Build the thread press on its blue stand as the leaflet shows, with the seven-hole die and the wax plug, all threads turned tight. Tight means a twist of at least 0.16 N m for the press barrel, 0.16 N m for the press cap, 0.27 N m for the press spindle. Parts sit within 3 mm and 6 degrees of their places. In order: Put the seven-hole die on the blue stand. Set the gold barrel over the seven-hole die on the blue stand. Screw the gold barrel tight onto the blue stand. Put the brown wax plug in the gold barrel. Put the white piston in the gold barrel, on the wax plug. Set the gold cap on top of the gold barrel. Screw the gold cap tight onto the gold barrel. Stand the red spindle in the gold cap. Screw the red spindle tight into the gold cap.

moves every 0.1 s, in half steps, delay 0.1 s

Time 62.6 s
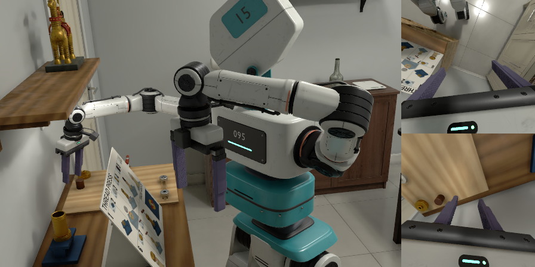C521 R367675608478597509462500408056e445613641 L493618456500600500561500421128e564564435

R481524605504468511500
R484526598503470510500
R489528586502472508500
R492526567502478508500
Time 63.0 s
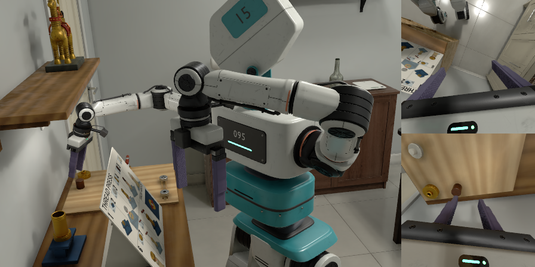C521 R363681631469595504485500401056e455613650 L493618456500600500561500421128e564564435

R494522542501486506500
R498518522501492502500
R499510507
hold
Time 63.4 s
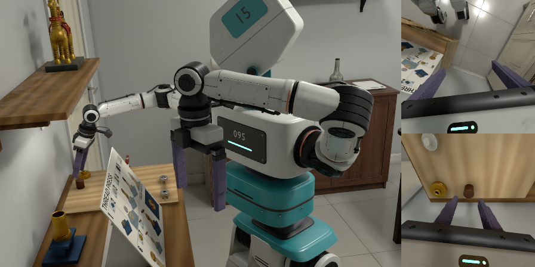C521 R363685639466594502495500400056e459612653 L493618456500600500561500421128e564564435

hold
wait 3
R499500498
hold
hold
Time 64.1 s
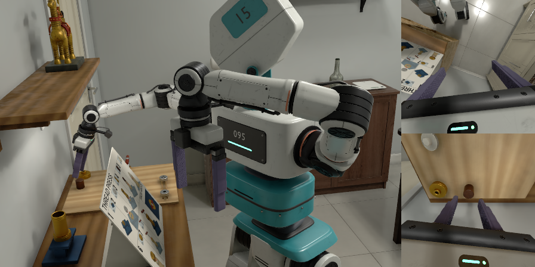C521 R362685639466594502495500400056e458612653 L493618456500600500561500421128e564564435

hold
R500514500
R500530500
R500536500
R500532500
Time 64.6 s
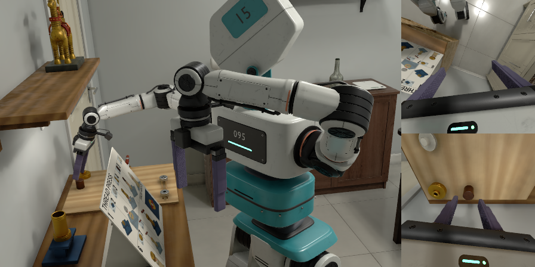C521 R362688639466594502495500400056e458613653 L493618456500600500561500421128e564564435

R501524502
R501518502
R500510500
hold
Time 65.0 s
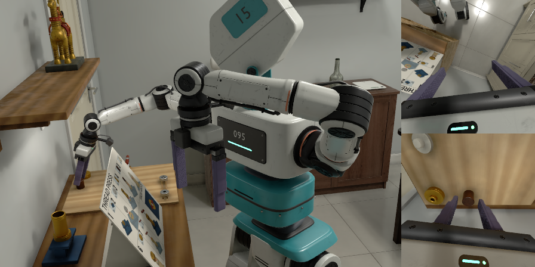C521 R362694639466594502494500400056e457613652 L493618456500600500561500421128e564564435

R500500500
hold
R500500500500498500473
hold
hold
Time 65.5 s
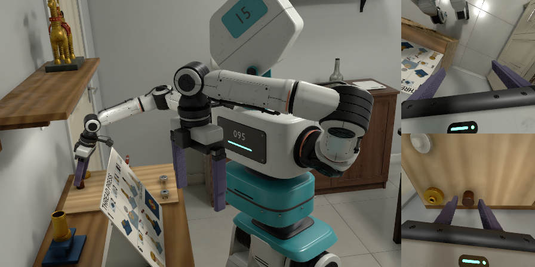C521 R362695639466594502495500400056e457613652 L493618456500600500561500421128e564564435

hold
hold
hold
R500496500
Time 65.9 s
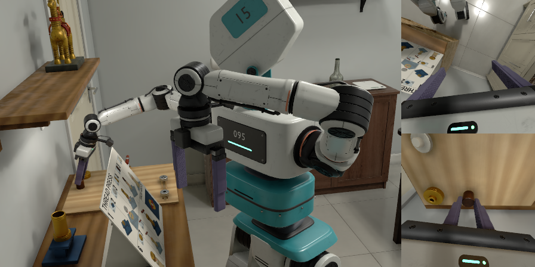C521 R362695639466594501495500400032e457613652 L493618456500600500561500421128e564564435

R499478498500498500495
R500456491500492500500
R504442470500480500500
R509440447500472500500
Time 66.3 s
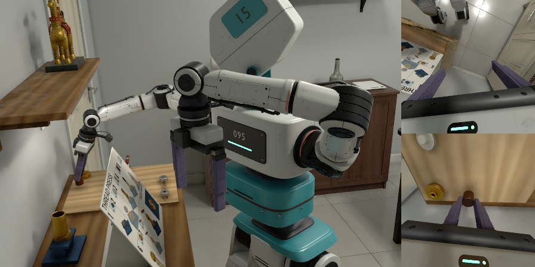C521 R362688637466594500500500400032e458613653 L493618456500600500561500421128e564564435

R513450421500466500500
R518464405500462500500
R520474397500462500500
R519478395500462500500
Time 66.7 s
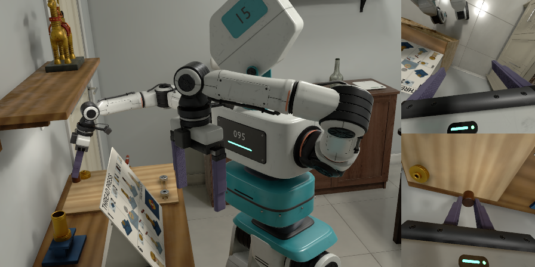C521 R366678619467594491526500404032e458612653 L493618456500600500561500421128e564564435

R517474396499460498500
R519468400499460498500
R518462401500462500500
R516458402500462500500
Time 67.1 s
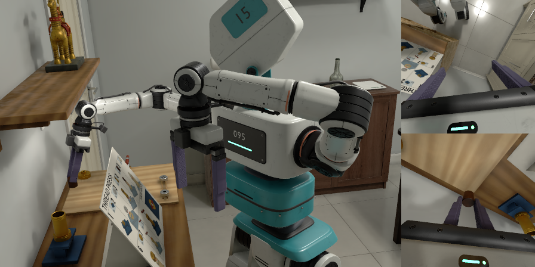C521 R370672597471594482554501416032e454612650 L493618456500600500561500421128e564564435

R516462402499462498500e464494465 Le500500500
R515468400497462499500
R514470398498462501500
R516478397500462500500
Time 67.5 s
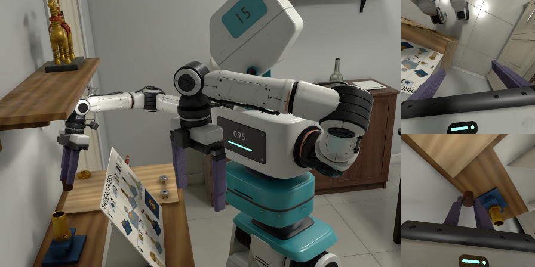C521 R373664575478594474576500435032e446611642 L493618456500600500561500421128e564564435

R516482397500462500500
R516484397500462500500
R516486397498462501500
R515490400498464501500e468486435
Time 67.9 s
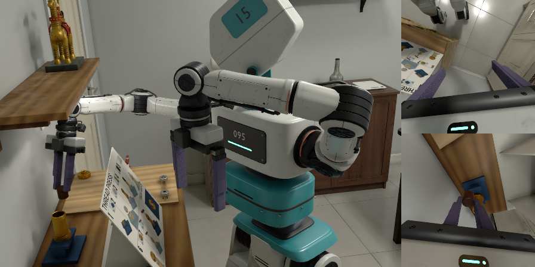C521 R377660552486594469592500460032e437610629 L493618456500600500561500421128e564564435

R514494414500472500500e472490438
R507496432500482500500e482494451
R507508455498492501500
R504512475498498501500
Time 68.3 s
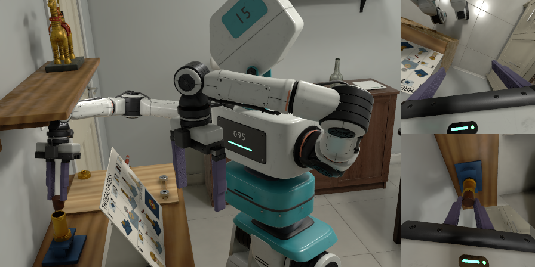C521 R380659534492594467597500478032e431608616 L493618456500600500561500421128e564564435

R501510490
hold
hold
hold
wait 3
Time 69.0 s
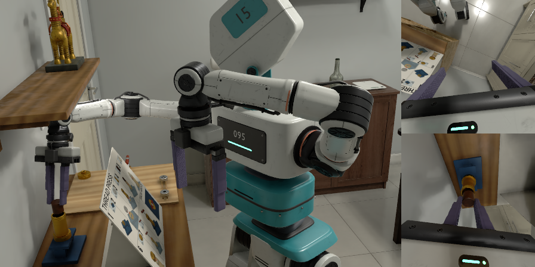C521 R380660532492594466598500478032e430609614 L493618456500600500561500421128e564564435

hold
R498502501
R497504502
R498508501
R500512500
R500512500
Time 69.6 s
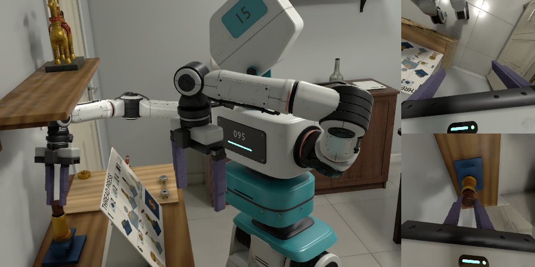C521 R379662533492594466598500478032e430609614 L493618456500600500561500421128e564564435

R500512500
R500510500
R500512500
R500510500
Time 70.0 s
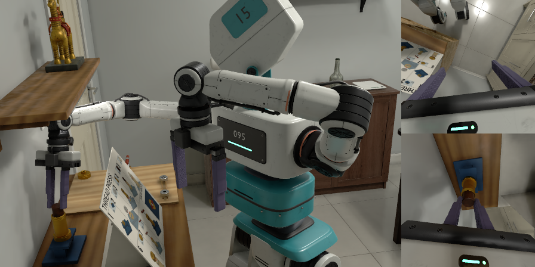C521 R379664533492594466597500478032e430610614 L493618456500600500561500421128e564564435

R500510500
R500512500
R500512500
R500510500
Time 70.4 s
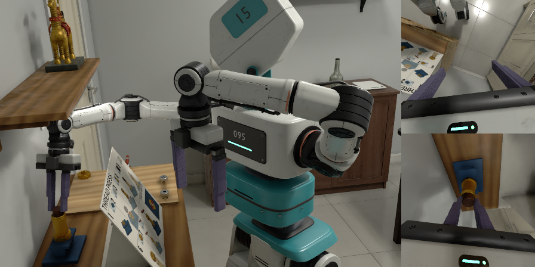C521 R379667533492594466598500478032e430611615 L493618456500600500561500421128e564564435

hold
hold
R500500500502500499512
hold
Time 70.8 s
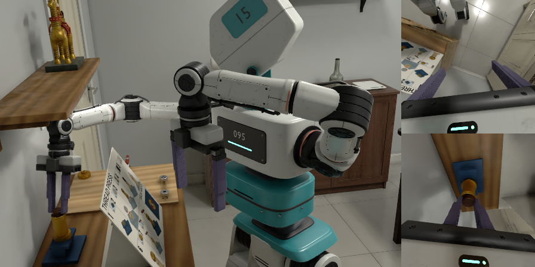C521 R379668533492594467597500478032e430612615 L493618456500600500561500421128e564564435

hold
hold
hold
R500492504
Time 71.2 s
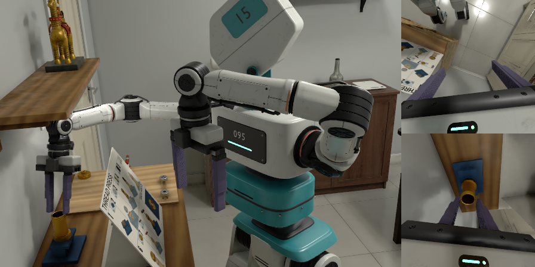C521 R379668533493594467598500478044e430611614 L493618456500600500561500421128e564564435

R500480512500502500500
R502480536502508499500
R505496566504518500500
R507510590506524499500
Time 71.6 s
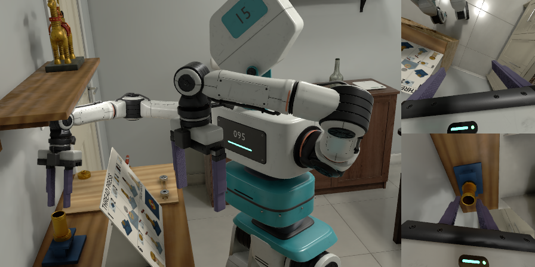C521 R380665538491595469596500473044e431611617 L493618456500600500561500421128e564564435

R508516604507526496500
R509518610509528495500
R510518611509530495500
R511518609509530495500
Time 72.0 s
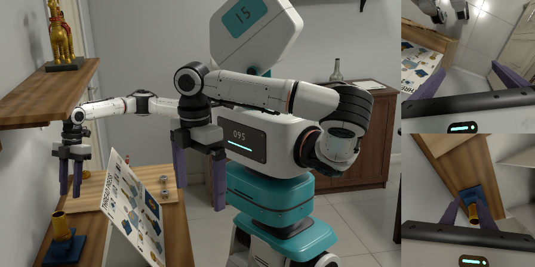C521 R382668561487596476589500454044e438612632 L493618456500600500561500421128e564564435

R511518609507528496500
R511518609506528494500
R510518611508530493500
R511518609508530493500
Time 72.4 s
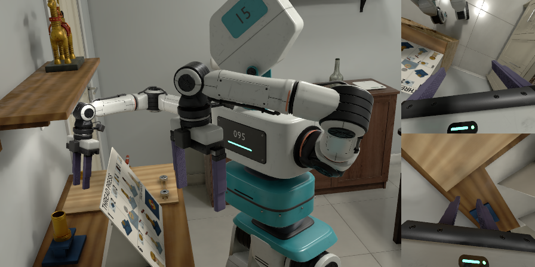C521 R384672585486598484576500435044e448612644 L493618456500600500561500421128e564564435

R511516609508528493500
R511516609506528494500
R511516609505530493500
R512518610505530493500e534506524 Le500500500
